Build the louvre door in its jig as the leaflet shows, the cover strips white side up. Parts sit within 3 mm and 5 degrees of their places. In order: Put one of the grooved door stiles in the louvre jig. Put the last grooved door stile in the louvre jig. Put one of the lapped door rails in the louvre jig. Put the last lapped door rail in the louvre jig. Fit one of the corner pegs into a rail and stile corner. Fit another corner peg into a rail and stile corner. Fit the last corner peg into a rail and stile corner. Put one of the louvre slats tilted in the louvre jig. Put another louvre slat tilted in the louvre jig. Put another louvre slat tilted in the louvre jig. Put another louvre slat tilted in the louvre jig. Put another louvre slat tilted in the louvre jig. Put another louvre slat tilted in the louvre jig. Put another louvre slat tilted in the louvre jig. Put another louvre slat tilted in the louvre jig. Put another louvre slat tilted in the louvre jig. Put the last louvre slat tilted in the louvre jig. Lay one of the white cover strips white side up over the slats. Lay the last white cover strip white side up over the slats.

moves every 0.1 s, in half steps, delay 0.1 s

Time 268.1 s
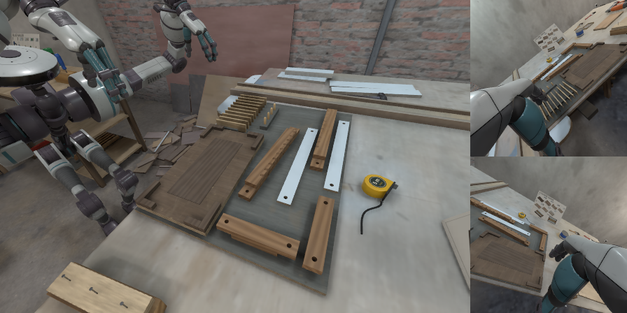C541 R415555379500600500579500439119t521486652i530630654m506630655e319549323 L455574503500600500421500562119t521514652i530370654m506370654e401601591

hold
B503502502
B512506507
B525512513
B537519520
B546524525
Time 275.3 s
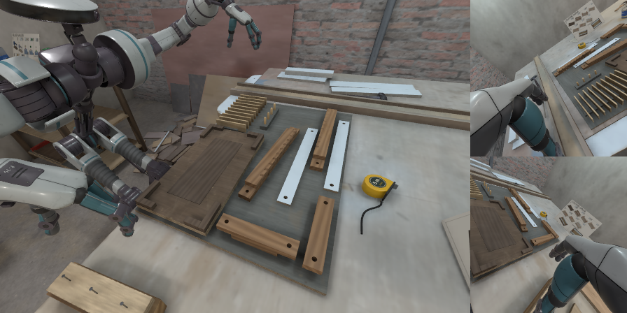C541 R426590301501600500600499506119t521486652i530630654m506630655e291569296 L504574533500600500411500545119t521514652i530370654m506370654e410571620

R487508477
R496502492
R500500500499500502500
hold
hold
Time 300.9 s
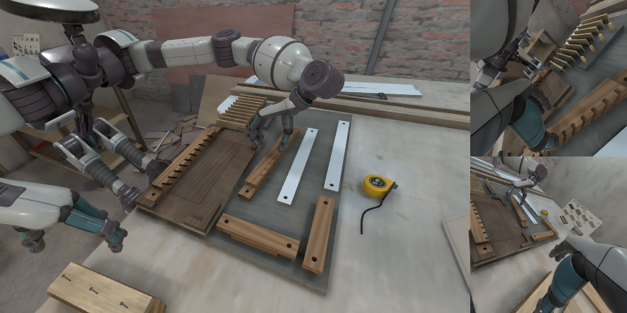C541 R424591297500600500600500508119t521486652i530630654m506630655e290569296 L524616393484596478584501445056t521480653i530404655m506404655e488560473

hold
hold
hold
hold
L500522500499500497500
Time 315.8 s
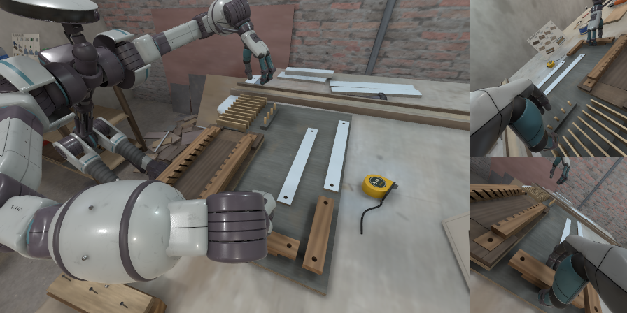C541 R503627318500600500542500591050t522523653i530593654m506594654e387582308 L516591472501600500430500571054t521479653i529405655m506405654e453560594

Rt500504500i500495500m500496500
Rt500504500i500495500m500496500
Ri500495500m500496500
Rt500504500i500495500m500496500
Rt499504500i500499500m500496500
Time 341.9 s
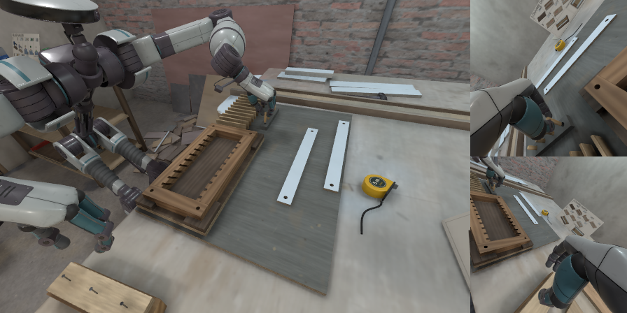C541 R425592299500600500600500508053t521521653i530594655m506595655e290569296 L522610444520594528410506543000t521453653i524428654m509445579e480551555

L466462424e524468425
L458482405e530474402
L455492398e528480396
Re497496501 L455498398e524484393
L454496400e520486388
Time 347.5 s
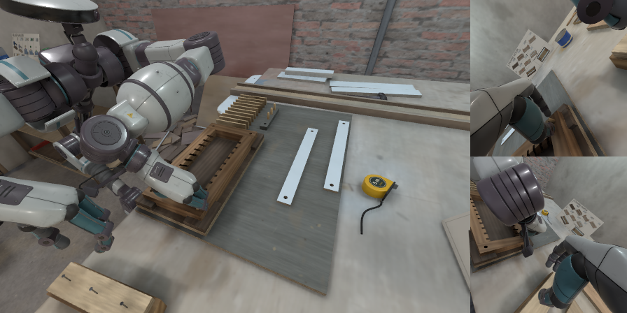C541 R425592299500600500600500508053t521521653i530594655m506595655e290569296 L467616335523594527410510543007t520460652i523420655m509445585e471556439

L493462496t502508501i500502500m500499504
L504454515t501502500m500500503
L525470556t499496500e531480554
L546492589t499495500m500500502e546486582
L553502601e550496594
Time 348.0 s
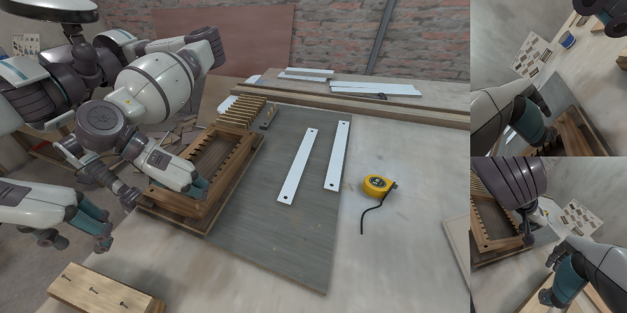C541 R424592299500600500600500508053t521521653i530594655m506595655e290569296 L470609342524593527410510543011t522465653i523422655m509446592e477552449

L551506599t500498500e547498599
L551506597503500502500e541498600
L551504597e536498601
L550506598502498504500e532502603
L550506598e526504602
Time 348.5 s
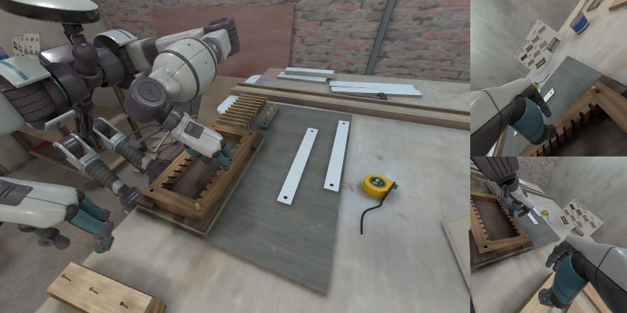C541 R424592299500600500600500508053t521521653i530594655m506595655e290569296 L484610369523594527410509543009t522463653i523422655m509445593e488552476

L552506598e523506607
L551504597e517506608
L551506597e511506606
L551502597502500501500e504498609
L550508598e500504608
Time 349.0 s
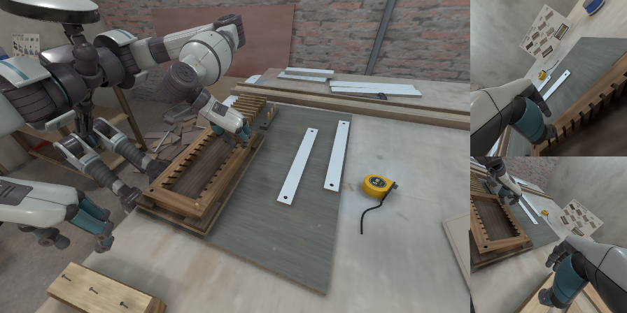C541 R425592299500600500600500508053t521521653i530594655m506595655e290569296 L497611395522594527410508543009t522462653i523422655m509445593e491553506

L551504597e495510608
L551506597e490510609
L550506598501500503500e484510607
L549502596e479508604
L548506597e474512603
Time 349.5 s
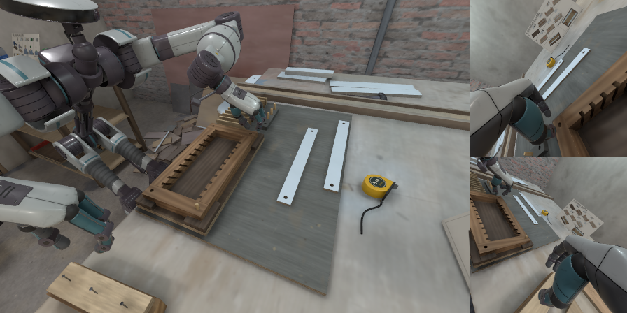C541 R425592299500600500600500508053t521521653i530594655m506595655e290569296 L511613422520594528410507543009t522462653i523422655m509445593e488556535

L551502597502498501500e470510598
L551506597e467514596
L548508594e464518589
L542504581e466510576
L531502562
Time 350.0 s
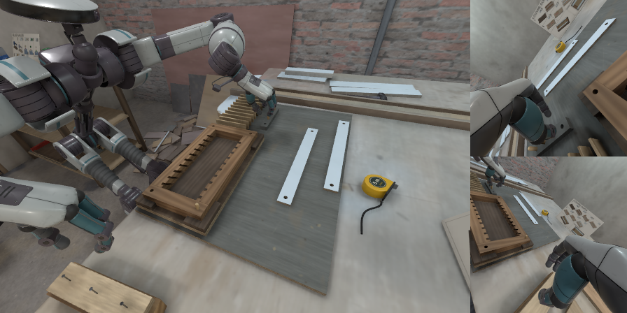C541 R425592299500600500600500508053t521521653i530594655m506595655e290569296 L523614447519594529410506543009t522462653i523422655m509445593e479559560

L519502537
L507502514
L502500501
hold
L500500500
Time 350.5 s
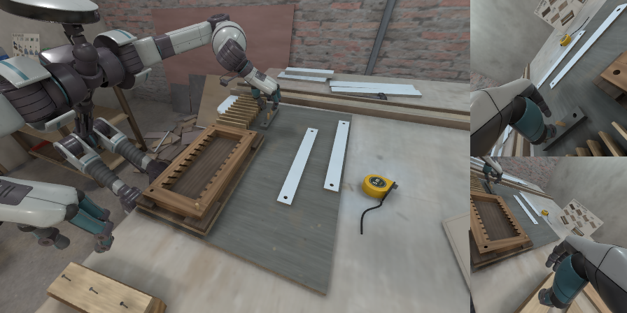C541 R425592299500600500600500508053t521521653i530594655m506595655e290569296 L527615454519594529410506543009t522462653i523422655m509445593e477560564

hold
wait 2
L500518500502502501500
L500536500
L500538500
L500528500
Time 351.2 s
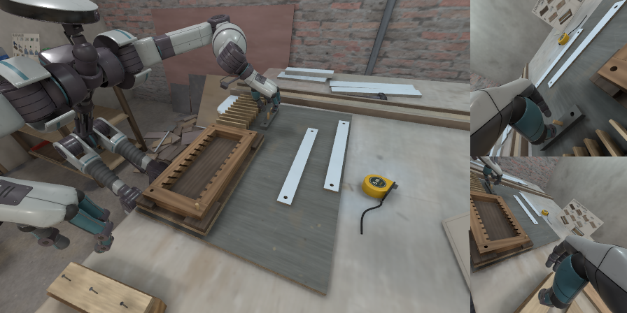C541 R425592299500600500600500508053t521521653i530594655m506595655e290569296 L527620454519594529410505543009t522462653i523422655m509445593e477562564

L500516500
hold
L500500500
Lt500499500i500501500
Lt500495500i501504500
hold
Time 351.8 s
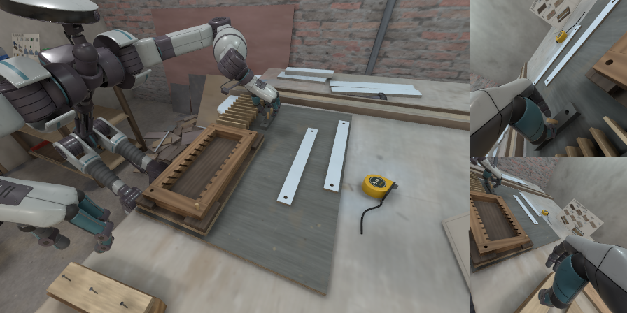C541 R425592299500600500600500508053t521521653i530594655m506595655e290569296 L527622454519594529410505543006t522461653i524423655m509445593e477563564

Lt500495500i501504500
Lt500496500i500504500
Lt500496500i500504500
Lt500496500i500504500
Lt500498499i500502499
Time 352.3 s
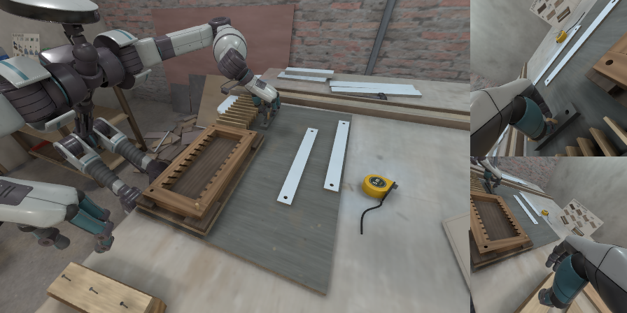C541 R425592299500600500600500508053t521521653i530594655m506595655e290569296 L527622454519594529410505543000t522455654i524428655m509445593e477563564

Lt500493497i501507497m500500498
Lt501488496i502512496m500501496
Lt501487496i502513496
Lm500500496
Lm500500496
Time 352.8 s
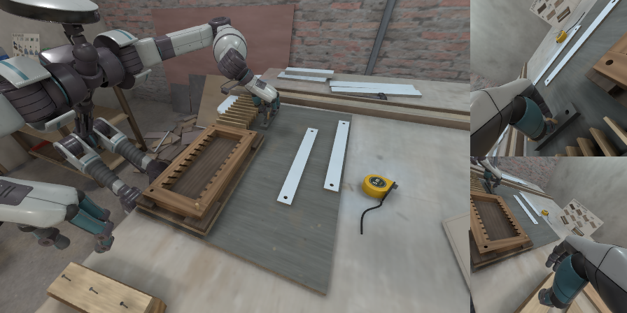C541 R425592299500600500600500508053t521521653i530594655m506595655e290569296 L527622454519594529410505543000t521454653i524429655m509446588e477563564

Lm500500496
Lt502487496m500500496
L500496500
L500478500m500500496
L500458500e497478505
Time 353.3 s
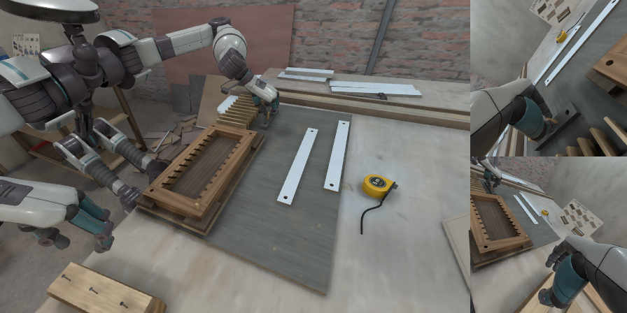C541 R425592299500600500600500508053t521521653i530594655m506595655e290569296 L527621454519594529410505543000t521454653i524429655m509446582e477563564

L498440499m500499497e496468502
L494432494
L472442469
L450462442
L437480424e531478432
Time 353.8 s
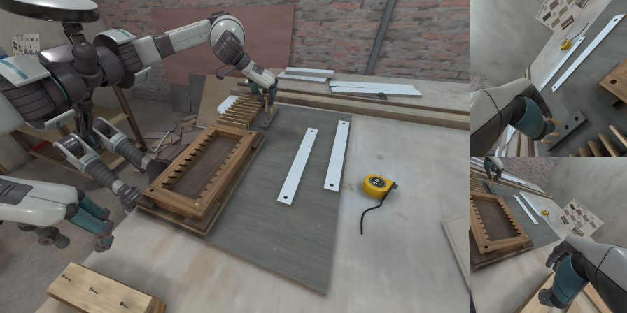C541 R424592299500600500600500508053t521521653i530594655m506595655e290569296 L521606448519594529410505543000t521454653i524429655m509445579e479556559

L430496417e531474422
L427502418e533482411
L426502419e530486409
L429500419e526482404
L429502419e523488400
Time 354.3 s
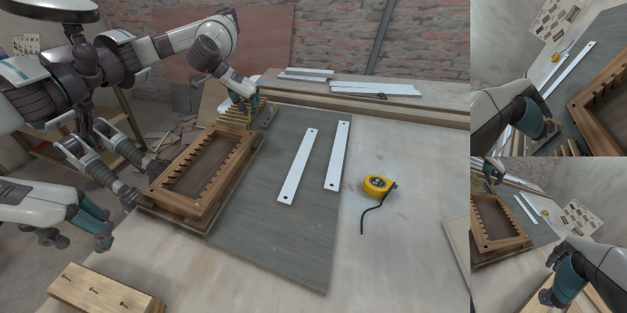C541 R425592299500600500600500508053t521521653i530594655m506595655e290569296 L502606426520594529410505543000t521454653i524429655m509445579e487551535

L427500418e519486397
L426502419e515490395
L427502418e507482389
L429502419499500502500e496458391
L429500419e489454391
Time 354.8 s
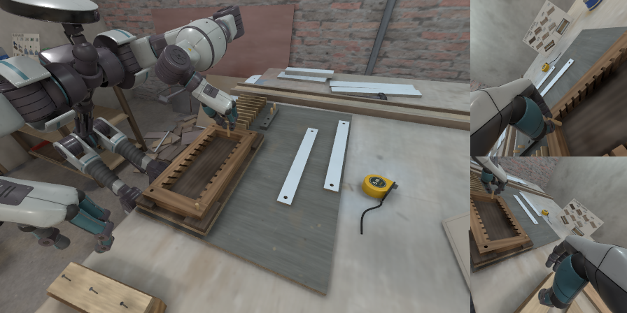C541 R425592299500600500600500508053t521521653i530594655m506595655e290569296 L481606402519594529410505543000t521454653i524429655m509445579e490545506

L426498419e481452388
L426502419e475454390
L429500419e471464392
L428500421e470480393
L428502421e458462395
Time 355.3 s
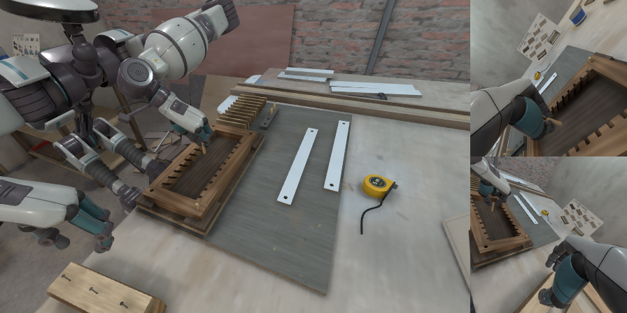C541 R425592299500600500600500508053t521521653i530594655m506595655e290569296 L463606382519594529410505543000t521454653i524429655m509445579e483535477

L427500418e452464396
L426500419e454484400
L430500422e457500406
L435500428e457504413
L448502441
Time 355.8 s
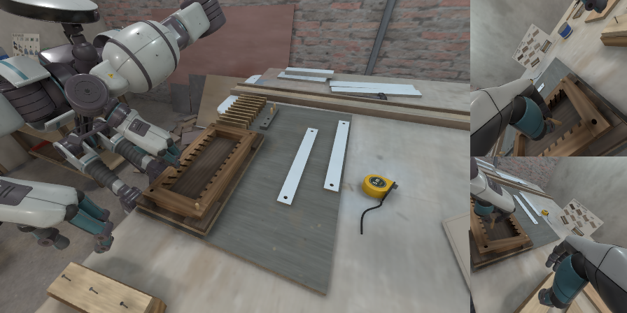C541 R425592299500600500600500508053t521521653i530594655m506595655e290569296 L444606360519594529410505543000t521454653i524429655m509445579e471530450

L463500458e479520452
L482502481e494522477
Le500512493
L502500501
hold
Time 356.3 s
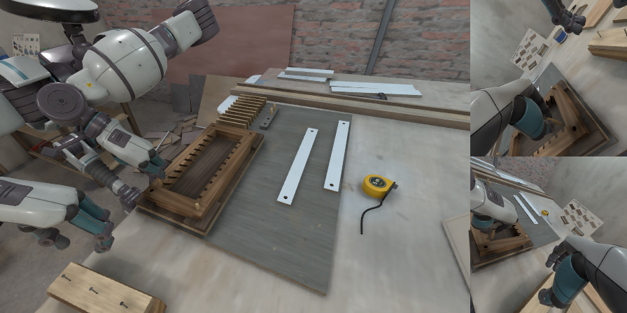C541 R425592299500600500600500508053t521521653i530594655m506595655e290569296 L440606355519594529410505543000t521454653i524429655m509445579e468534444

hold
hold
L500500500
hold
hold
L482502495499498497500
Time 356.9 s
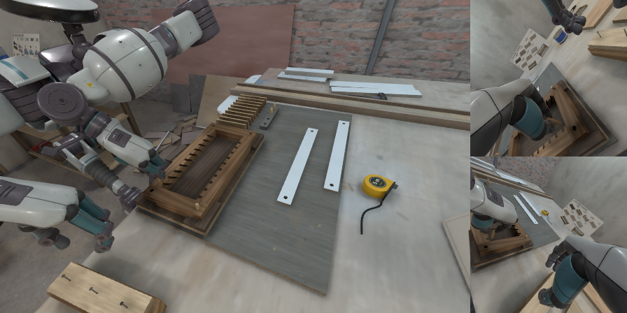C541 R425592299500600500600500508053t521521653i530594655m506595655e290569296 L440606355519594529410505543000t521454653i524429655m509445579e468534444

L465504488499498494500
L460504485497500493500
L465504488499502494500
L480508494
L492512497501500498500
